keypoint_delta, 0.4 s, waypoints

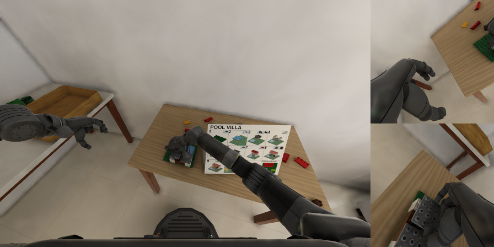R -55 658 371, 1 100 0, -97 1 26, 33, tips 16 15 108, 15 81 111, 6 45 63, -10 43 56, -22 42 51. L -366 415 302, 0 100 0, -26 0 -97, 68, tips 15 -5 124, 24 -89 126, 6 -88 125, -10 -40 66, -21 -39 60. Base. Head 0 47. Camera 727, 0 73 68, 100 0 0

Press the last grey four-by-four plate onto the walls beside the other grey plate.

R500505500486500503514500496t500512497i502487497m500500500r500500500l500500500 L500500500502500504500500496t500501500i500499500m500500500r500500500l499500499 B500500500
